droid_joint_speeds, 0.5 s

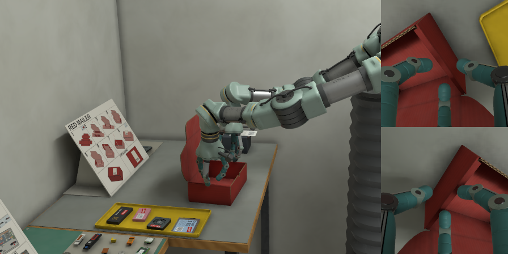R joints 50 11 -32 55 75 -111 -28, 621 -153 869, 5 17 -98, 10 98 18, 38, tips 0 -27 146, 23 15 147, -23 14 147. L joints 65 8 -66 41 93 -89 -43, 650 90 880, 7 -18 -98, 12 98 -17, 37, tips 0 27 147, 23 -13 147, -23 -13 147. Torso joints 480. Base. Camera 335 1650 1520, 22 -93 -28, -97 -22 -5

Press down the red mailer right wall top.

[0.00, -0.03, -0.01, -0.14, -0.08, 0.15, -0.13, 0.73, 0.000, 0.000, 0.000, 0.000, -0.002, -0.002, 0.000, 0.000, 0.000, 0.01, -0.03, 0.01, -0.07, 0.00, 0.01, -0.04, 0.74, 0.000, 0.000, 0.000, 0.000, 0.000, 0.000, 0.000, 0.000, 0.000, 0.000, 0.000, 0.000, 0.000]
